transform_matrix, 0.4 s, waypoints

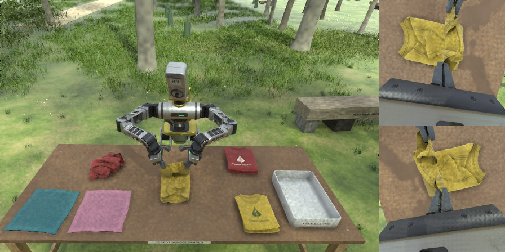R 529 -77 884, -7 34 -94, 100 1 -7, 4. L 526 54 883, -8 -34 -94, -100 2 8, 3. Base. Camera 1523 35 1803, -84 2 -54, 1 100 2
right matrix: 0.011 0.997 -0.074 0.529 0.941 0.015 0.338 -0.077 0.338 -0.074 -0.938 0.884; gripper: 0.004
left matrix: 0.011 -0.997 -0.077 0.526 -0.940 0.016 -0.341 0.054 0.341 0.076 -0.937 0.883; gripper: 0.003
base: 0.000 0.000 0.000

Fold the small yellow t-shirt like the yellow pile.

right matrix: 0.005 0.998 -0.055 0.580 0.942 0.014 0.335 -0.076 0.335 -0.054 -0.941 0.840; gripper: 0.000
left matrix: 0.013 -0.998 -0.058 0.578 -0.941 0.007 -0.338 0.057 0.338 0.059 -0.939 0.838; gripper: 0.006
